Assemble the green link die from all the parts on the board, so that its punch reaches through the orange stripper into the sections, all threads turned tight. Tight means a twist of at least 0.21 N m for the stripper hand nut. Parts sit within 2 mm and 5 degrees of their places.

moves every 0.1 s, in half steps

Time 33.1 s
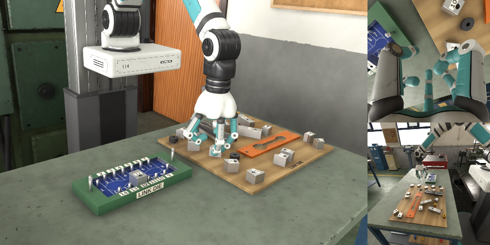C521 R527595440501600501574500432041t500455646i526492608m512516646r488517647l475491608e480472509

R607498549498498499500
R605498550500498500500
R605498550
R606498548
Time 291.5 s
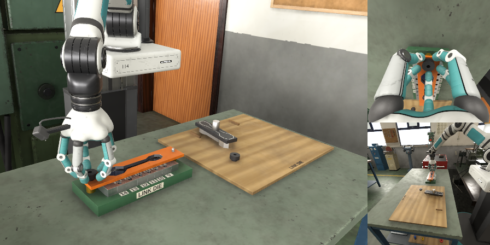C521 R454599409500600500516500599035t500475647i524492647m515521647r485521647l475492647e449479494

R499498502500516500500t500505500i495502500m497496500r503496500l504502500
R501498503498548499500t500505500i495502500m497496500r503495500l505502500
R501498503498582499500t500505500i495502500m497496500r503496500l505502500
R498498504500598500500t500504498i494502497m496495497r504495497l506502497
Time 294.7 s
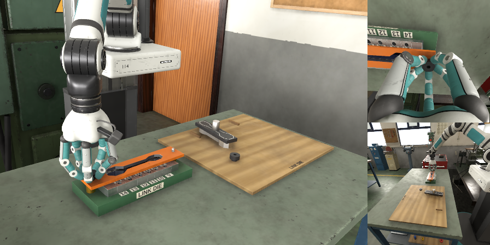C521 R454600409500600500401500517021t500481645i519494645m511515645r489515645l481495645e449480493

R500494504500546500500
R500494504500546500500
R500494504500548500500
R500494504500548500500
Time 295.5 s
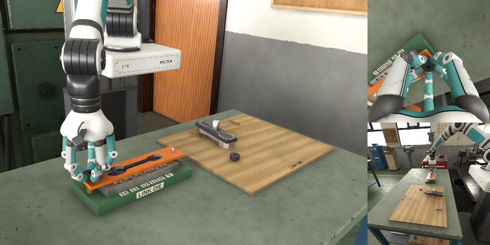C521 R454600409500600500436500577021t500481645i518494646m511514645r490515645l481495645e449480493

R501494503500546500500
R501494503500548500500
R501494503499548502500
R499494502499542502500m478480481r517476480l534500477
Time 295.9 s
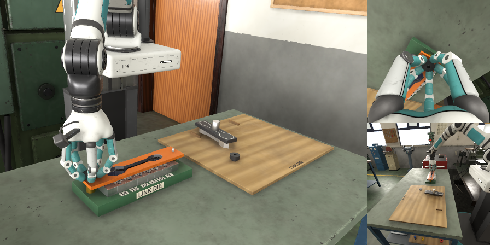C521 R454600409500600500466500594021t500480645i518492646m513513645r491515645l481496645e450480494

R499494502500526500500
Ri469510476m477482480r515476480l534498476
hold
Ri469511476m476482480r514475480l534497476
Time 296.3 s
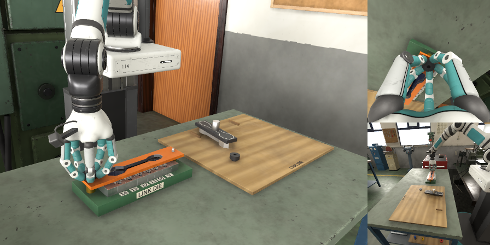C521 R454600409500600500473500596021t500480645i518492646m513513645r491515645l481496645e450480494

Rt500516491i477508485m483486487r511482487l526499484
Rt500505498i493502497m495496497r504494497l508500497
Rt500499500i500499500m501500500r500501500l499500500
hold
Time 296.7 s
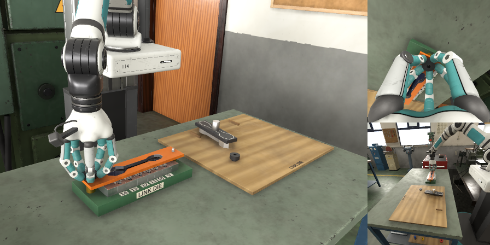C521 R454600409500600500473500596025t500479646i520491647m514514646r490517646l479496646e450479494

Rt500500499i500500499m500500499r500500499
Rt500500499i500500499m500501499r500500499l500499499
Rt500497499i503499499m501503499r499502499l498498499
Rt500496500i504499500r498502499
Rt500497500i503499500m501502500l498498499
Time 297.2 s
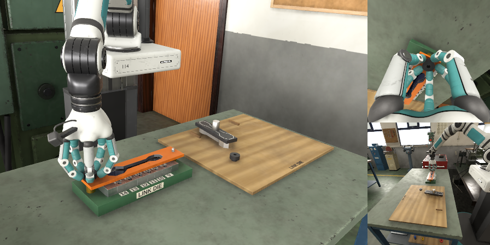C521 R454600409500600500474500596030t500476645i522491646m515516645r489519645l477495645e449479494

Rt500499500m501502501r498502500l499499500
Rt500500501i502501500m501503501r498502501l498498501
Rt500499501i502501501m500503502r497502502
Rm500503501
Rl499499501
Rt500499500r499500500
Rm500501500
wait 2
R500496504
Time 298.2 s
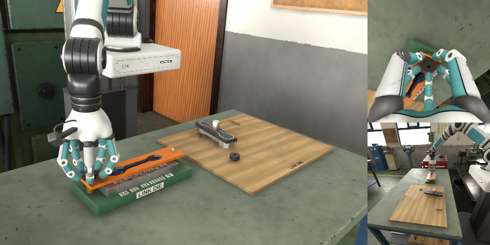C521 R454600409500600500474500596037t500473646i525491647m516521646r485521646l474492647e449480494

hold
R501498503
hold
Rt500499500i501500500m500501500r499501500l499499500
R499492502
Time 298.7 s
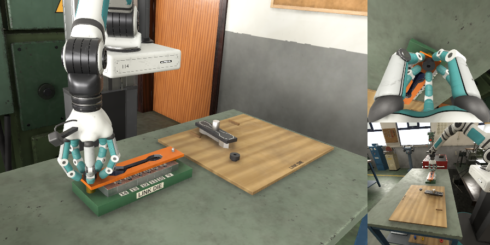C521 R454600410500600500474500596037t500473646i525491647m516522646r485522646l474492647e450479494

R499482502
R503474503
R506470507
R520472515500494500500
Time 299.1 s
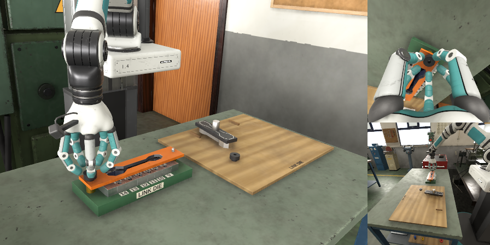C521 R455595410500600500474500596039t500472646i526491647m516522646r484522646l473491647e450477495

R539480525500486500500
R560488538500470500500
R577492549500448500500
R584494552500428500500
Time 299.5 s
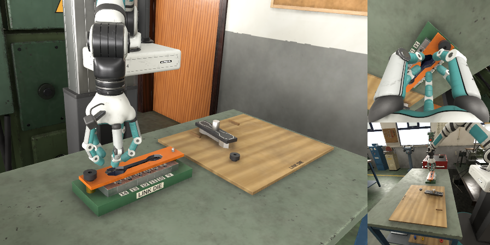C521 R468592417500600500451500587039t500472646i526491647m516522646r484522646l473491647e455472501

R579496550500414500500
R571498547501406498500
R567498543501404498500
R566498540500404500500
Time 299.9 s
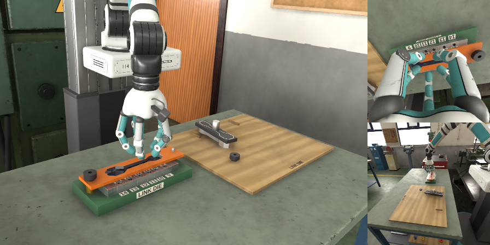C521 R484592428500600500407500536039t500472646i526491647m516522646r484522646l473491647e462468506

R564496539500404500500
R563498541501404498500
R563498541501404498500
R563498541500404500500
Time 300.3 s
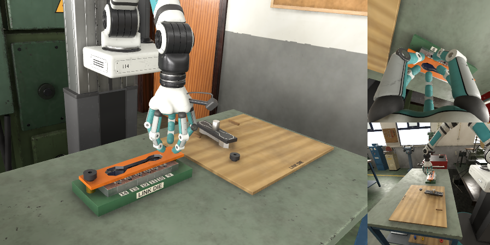C521 R499592436500600500407500463039t500472646i526491647m516522646r484522646l473491647e468466510

R564498539500404500500
R564498539502404501500
R564500539502404501500
R564500539501404498500
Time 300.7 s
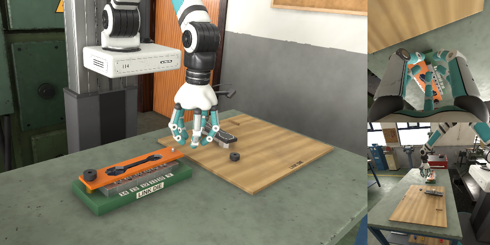C521 R513592445499600500456499410039t500472646i526491647m516522646r484522646l473491647e475465514

R561498541501404498500
R565498542501404498500
R570500544500404500500
R576508547500412500500
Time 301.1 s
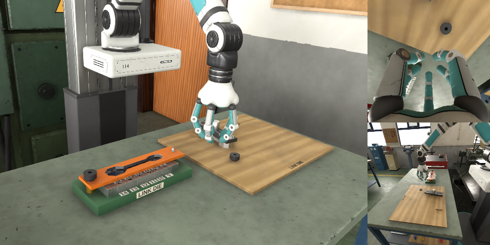C521 R528592454500600500528500404039t500472646i526491647m516522646r484522646l473491647e481466518

R581520549501424498500
R569532542501446498500
R544544529500470500500
R522542516500488500500
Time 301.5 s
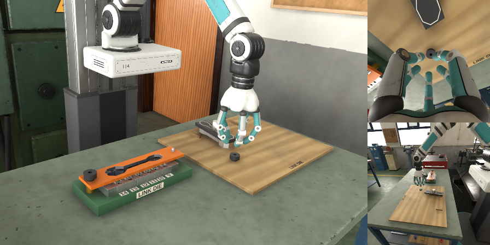C521 R543600463499600500565500424039t500472646i526491647m516522646r484522646l473491647e490470519

R507530505501496498500
R497516501
hold
R496500500
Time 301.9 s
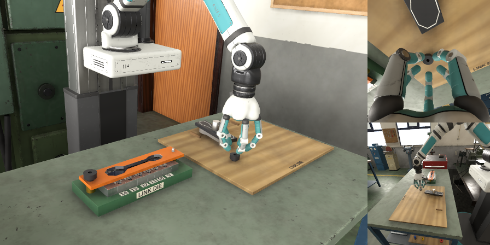C521 R545604464500600500567500425039t500472646i526491647m516522646r484522646l473491647e492473518

hold
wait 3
R496498498
hold
R496498498
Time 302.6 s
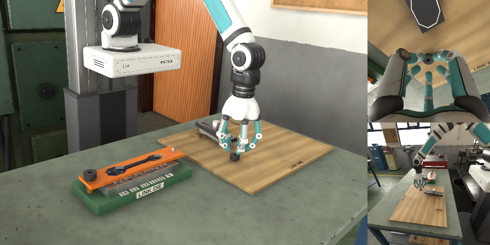C521 R544604463500600500567500425039t500472646i526491647m516522646r484522646l473491647e492473517

hold
hold
R496508500
R495516502
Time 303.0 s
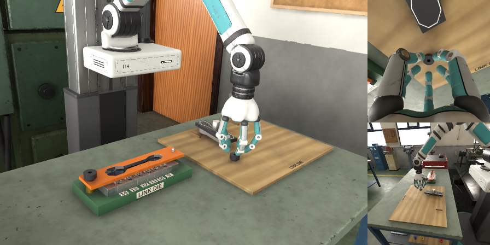C521 R544606463500600500567500425039t500472646i526491647m516522646r484522646l473491647e492473517

R495524502
R497526501
R498522499
R498516499
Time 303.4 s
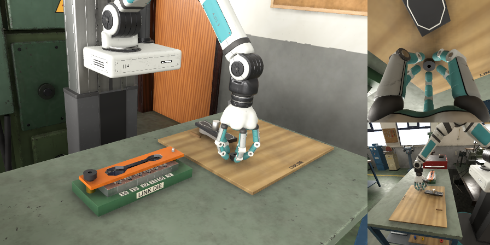C521 R544611463500600500567500425039t500472646i526491647m516522646r484522646l473491647e493476515

R497508501
hold
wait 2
Rt500503500i497502500m498497500r502497500l503501500
Rt500504500i495502500m498496500r503496500l505502500
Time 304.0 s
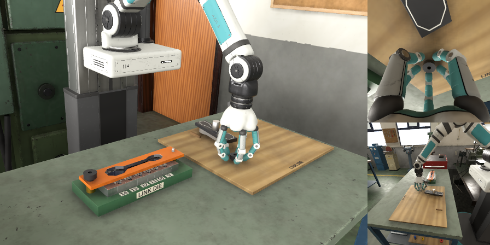C521 R544612463500600500567500425038t500473646i526491647m516522646r484522646l474491647e494477515

Rt500504500i495502500m498496500
Rt500504500i495502500m497496500r503496500l505502500
Rt500504500i495501500m497496500r503496500l505501500
Rt500504500l504501500
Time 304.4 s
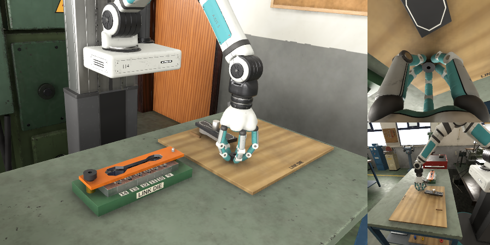C521 R544612463500600500567500425028t500478646i520494647m513518647r487518647l479493647e494477515

Rt500502498i495501497m497496497r503496497l505502497
Rt500506496i490504494m494492494r506492494l510504494
Rt500509494i486505491m491488491r508488491l515505491
Rt500509496m492489493r508489493l514505492
Rr507490494l513505493
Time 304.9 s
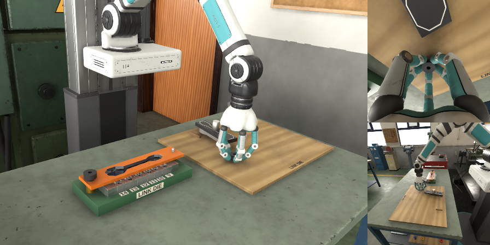C521 R544612463500600500567500425024t500479645i518494646m512516645r489516645l481493646e494477515

Ri487504493
hold
hold
R498488499
R498474499
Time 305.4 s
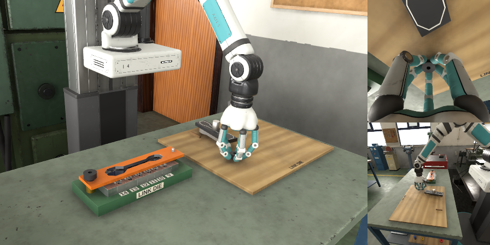C521 R544611463500600500567500425024t500479645i518494646m512516645r489516645l481493646e494476515

R494454500500492500500
R487440499500480500500
R478434495500452500500
R470438490500424500500
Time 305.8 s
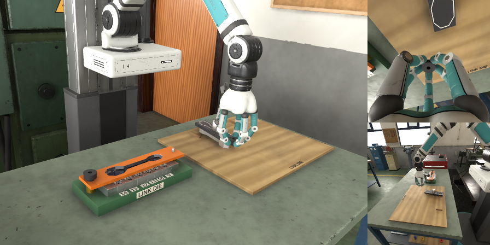C521 R541598463500600500584500446024t500479645i518494646m512516645r489516645l481493646e489470519

R463450489500410500500
R460462488500406500500
R457472489502406501500
R453480487500406500500
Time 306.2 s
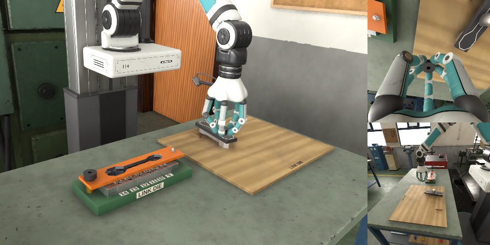C521 R532591460500600500599500514024t500479645i518494646m512516645r489516645l481493646e482464521

R452486486500406500500
R450490486499408502500
R452492486499408502500l513506493
R452496486500408500500
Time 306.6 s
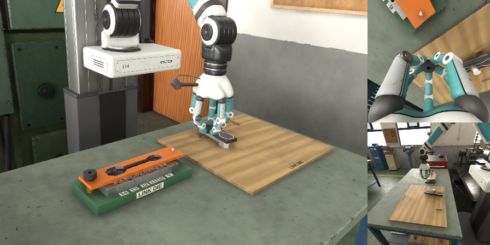C521 R522589457500600500566500575024t500480645i518494646m512516645r489516645l481494646e477461521

R452500486500408500500
R450500486500410500500
R445502486500412500500
R440504484500412500500
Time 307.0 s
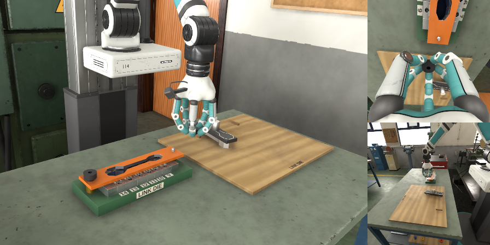C521 R510590453500600500504500600024t500480645i518494646m512516645r489516645l481494646e472460520

R438512483500432500500
R440522484500462500500
R455524488500484500500
R479522493
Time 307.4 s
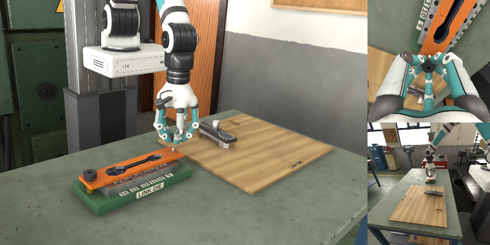C521 R500594450500600500478500597024t500480645i518494646m512516645r489516645l481494646e468461517

R494514500
hold
hold
R497498501
hold
